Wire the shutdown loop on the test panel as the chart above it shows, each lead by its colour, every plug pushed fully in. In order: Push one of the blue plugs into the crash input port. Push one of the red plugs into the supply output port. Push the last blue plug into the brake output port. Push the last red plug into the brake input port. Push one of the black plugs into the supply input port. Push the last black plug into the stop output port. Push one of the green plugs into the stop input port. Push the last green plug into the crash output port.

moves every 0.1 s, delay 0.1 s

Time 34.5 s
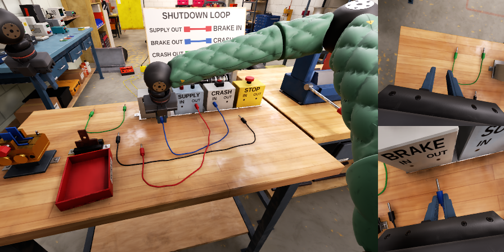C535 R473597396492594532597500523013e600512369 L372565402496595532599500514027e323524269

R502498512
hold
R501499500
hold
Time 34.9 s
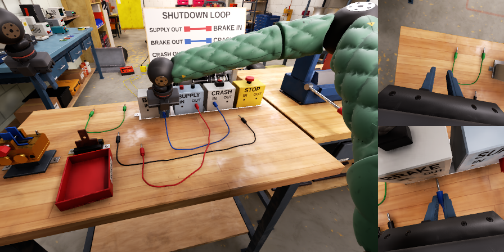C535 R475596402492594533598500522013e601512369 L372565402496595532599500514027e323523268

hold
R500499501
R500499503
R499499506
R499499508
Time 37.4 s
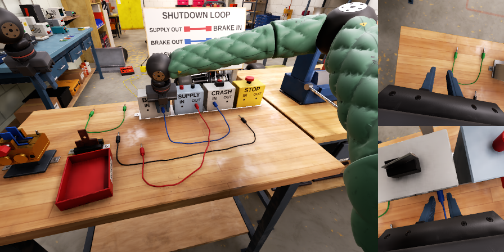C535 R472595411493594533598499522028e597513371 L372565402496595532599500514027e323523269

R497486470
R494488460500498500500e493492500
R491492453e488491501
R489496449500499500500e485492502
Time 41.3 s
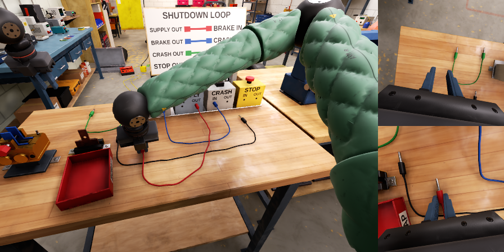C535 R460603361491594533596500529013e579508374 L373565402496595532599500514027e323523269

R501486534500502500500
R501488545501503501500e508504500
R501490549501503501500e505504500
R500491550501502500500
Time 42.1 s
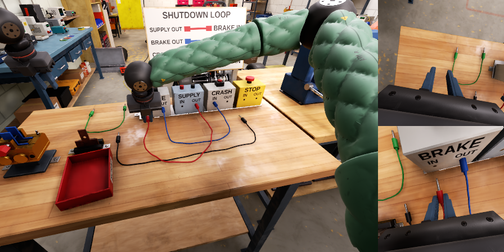C535 R460596395492594534597500523013e586510373 L372565402496595532599500514027e323523269

R500498506
R500499501500501500500
hold
hold
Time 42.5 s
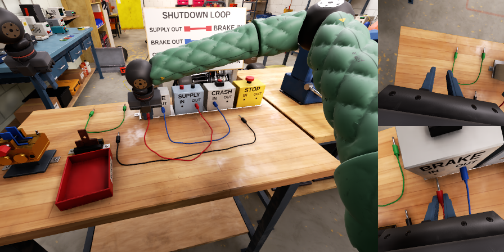C535 R459596399493594534598500522013e585510373 L372565402496595532599500514027e323523269

hold
R501499501
R501498503
R500498506e494502502
R499498508501500501500
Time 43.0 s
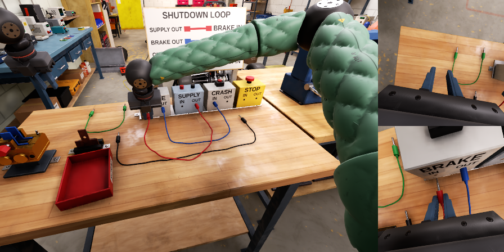C535 R459596399493594534598500522013e585511373 L372565402496595532599500514027e323523269

R498499510
R498499511
R498499513501500500500
R498498514502500500500
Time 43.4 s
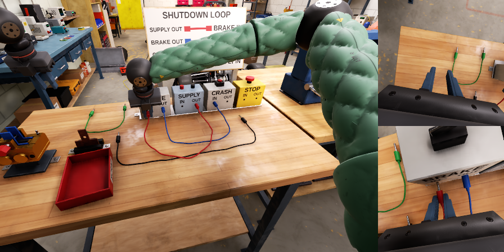C535 R458596404492593535598500522013e584511374 L372565402496595532599500514027e323523269

R498498513503499501500
R498498513
R499498511502500501500
R499498512
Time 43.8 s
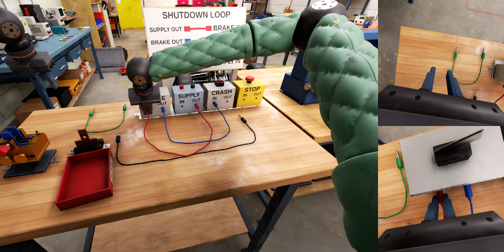C535 R457596409492593536597500522013e583512374 L372565402496595532599500514027e323523269

hold
hold
R500499505502500501500
R501499500500500500515
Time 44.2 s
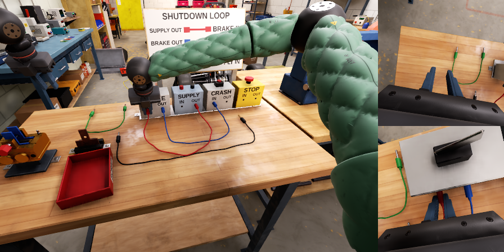C535 R456596410492593535598500522013e582512376 L372565403496595532599500514027e323524271

R502499499
hold
R502497497
R502495496
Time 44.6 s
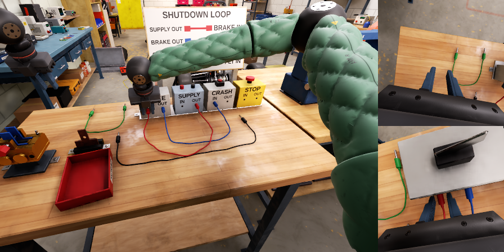C535 R457597409493593535598500522028e583512374 L372566402496595532599500514027e323523268

R502494496
R501493495
R499490491e493496500
R495487485
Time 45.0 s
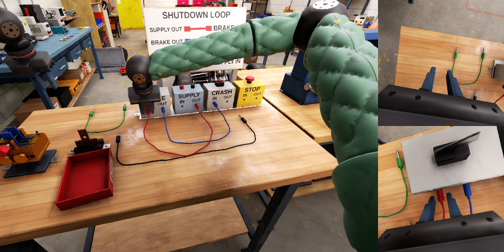C535 R457595407492593535598500522028e583511374 L372565402496595532599500514027e323523269

R489486476
R483488468
R477492462499499500500
R473496459e466495503
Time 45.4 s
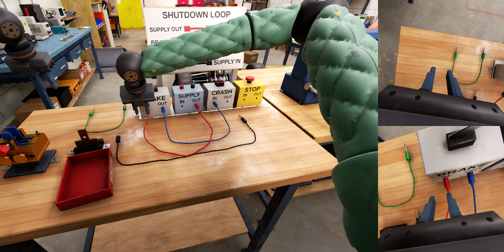C535 R452590398492593535598500522028e579507373 L372565402496595532599500514027e323523268

R472502460
R474506462499499500500
R478510467
R482513472
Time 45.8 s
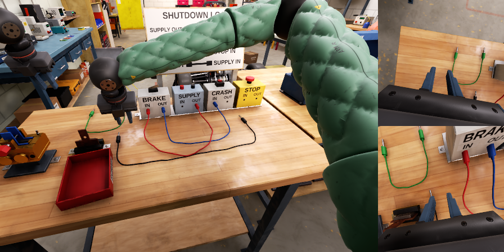C535 R440591381492594534597500523028e566504374 L373565402496595532599500514027e323523269

R490511482
R497506492
R500502497
hold
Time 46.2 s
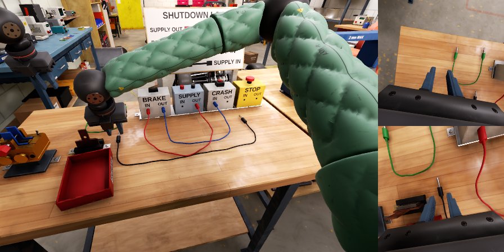C535 R435596373492594534597500524028e558506375 L373565402496595532599500514027e324523269

hold
R501502500
R500506501
R500512503
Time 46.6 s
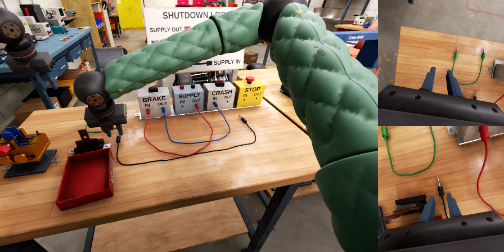C535 R434597373492594534597500523028e558506375 L373565402496595532599500514027e323523269

R501516504500499500500e494513505
R501517504e492512504
R500514503
R500509501
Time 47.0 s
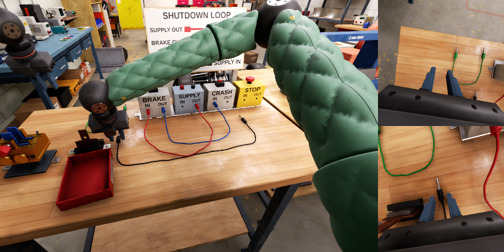C535 R434604375492594533597500524028e556509376 L373565402496595532599500514027e323523269

R501505500
hold
hold
R501498499500500500472
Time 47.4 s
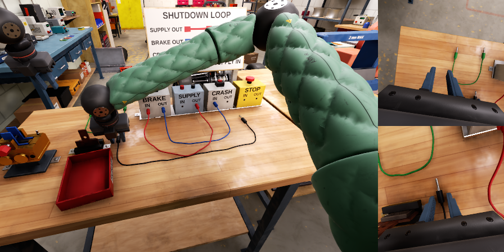C535 R434606376492594533597500524028e556511377 L373565402496595532599500514027e323523269

hold
hold
hold
hold
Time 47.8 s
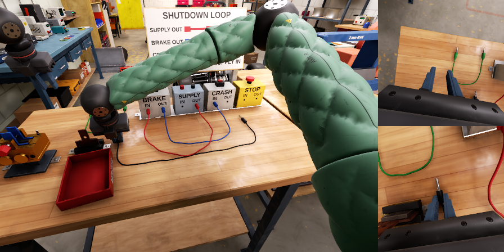C535 R434606376492594533597500524013e556511377 L373565402496595532599500514027e323523269

hold
R502496499
R502492499
R505486500
R509480502
R516473506
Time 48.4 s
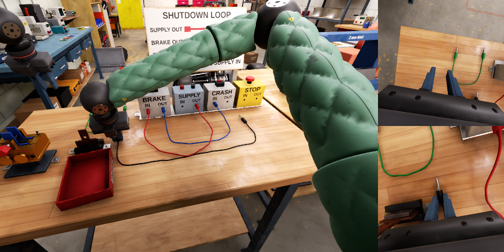C535 R435604376492594533597500524013e557510376 L373565402496595532599500514027e323523269

R522469510
R530470515500501500500
R536476518e536496495
R542483520e542501495
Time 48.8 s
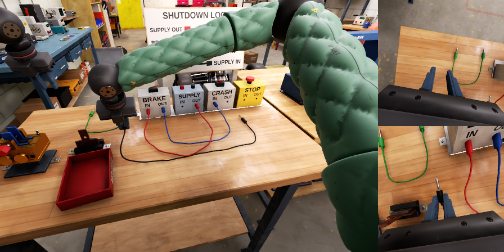C535 R443592380492594534597500524013e569505374 L373565402496595532599500514027e323523269

R545490519e543506495
R548495519499501500500e545509494
R549496519e544509492
R549496519e544510490
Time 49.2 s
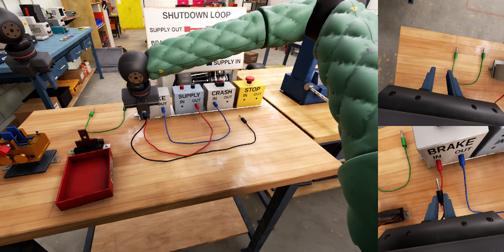C535 R462587389492594533597500523013e589505370 L373565402496595532599500514027e323523269

R549497519e543511489
R548502518e540514489
R544506518e535517491
R536512518500501500500e526517494
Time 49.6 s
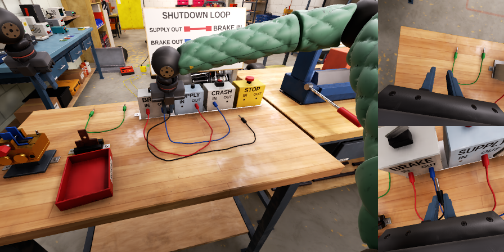C535 R482587397492594533597500523013e609508364 L372565402496595532599500514027e323523269

R529515517
R519515515
R510512512
R504507508
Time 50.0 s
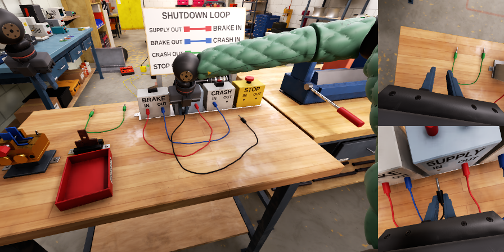C535 R494594405492594533598501522013e620515361 L372565402496595532599500514027e322524269

R501501503
hold
R500498499
R500499500
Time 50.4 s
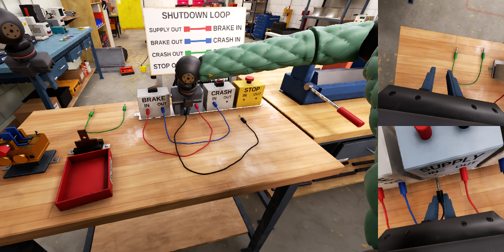C535 R495596407492594533598500522013e620516361 L372565402496595532599500514027e323524269

hold
hold
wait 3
R500498498
hold
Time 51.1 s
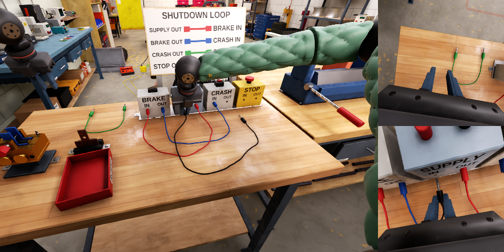C535 R495596407492594533598500522013e620516362 L372565402496595532599500514027e323524269

hold
hold
R500499501
R500499503501500500500
R499499505
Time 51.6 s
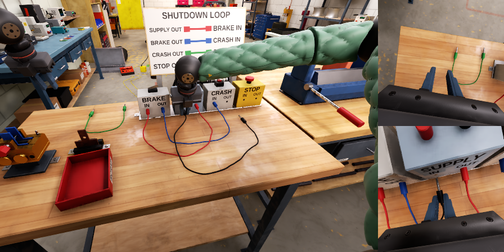C535 R495596407492594533598500522013e620516362 L372565402496595532599500514027e322524269

R499498507
R498498510
R498498511501500500500
R497498513502500500500
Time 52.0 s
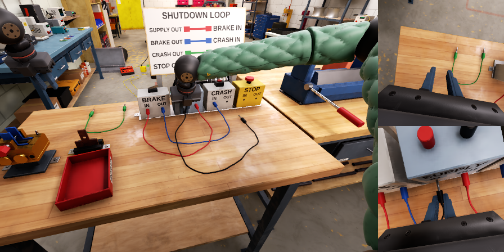C535 R494596411492594533598500522013e619516362 L372565402496595532599500514027e322524269

R497498513503500501500e490500505
R497498513
R497498513503500501500
R497498512
